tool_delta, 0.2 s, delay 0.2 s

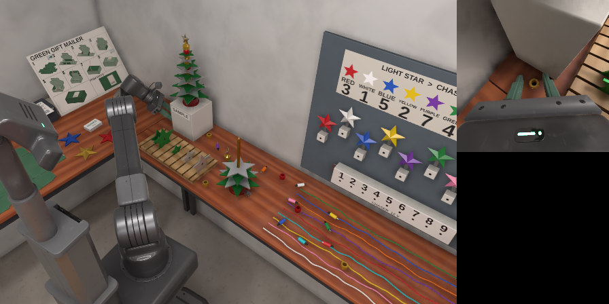R -264 1067 1411, 71 71 -4, -5 0 -100, 40. Base. Camera 1112, 0 68 73, 100 0 0

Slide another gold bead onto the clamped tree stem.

R497500504500500500500 B500500500
